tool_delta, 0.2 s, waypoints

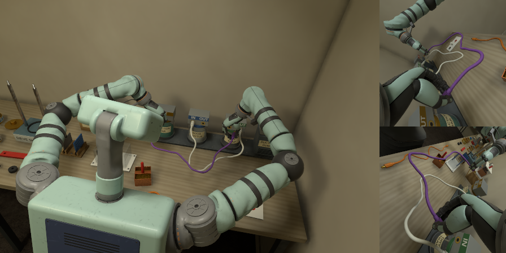R 223 667 788, 29 96 2, -94 28 19, 9, tips 13 26 105, 20 47 106, 5 49 106. L -92 666 839, 3 100 8, -99 2 16, 10, tips 12 -27 105, 20 -48 105, 6 -50 105. Base. Camera 850, 4 62 78, 100 -7 0

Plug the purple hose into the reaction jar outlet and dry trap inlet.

R477516513502500492491t502517495i499492497m500493496 L479502516501501509490t500487496i499506498m499507497 B500500500
